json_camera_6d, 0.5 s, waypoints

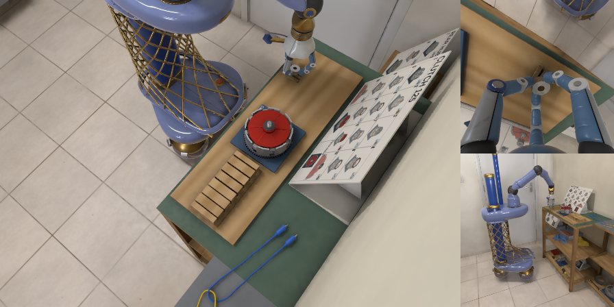R 194 -258 1176, 0 47 88, 64 -68 36, 24, tips 0 -14 143, 20 8 146, -22 10 146. Base. Camera 1838, -5 -41 -91
{"arm": {"position": [0.194, -0.258, 1.176], "rotation": [-0.772, -0.563, 0.296, 0.636, -0.682, 0.360], "gripper": 0.024, "thumb": [0.000, -0.014, 0.143], "index": [0.020, 0.008, 0.146], "middle": [-0.022, 0.010, 0.146]}, "base": [0.000, 0.000, 0.000]}

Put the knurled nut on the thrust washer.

{"arm": {"position": [0.203, -0.266, 1.177], "rotation": [-0.770, -0.561, 0.304, 0.587, -0.435, 0.683], "gripper": 0.009, "thumb": [0.000, -0.012, 0.142], "index": [0.006, 0.006, 0.140], "middle": [-0.008, 0.006, 0.140]}, "base": [0.000, 0.000, 0.000]}
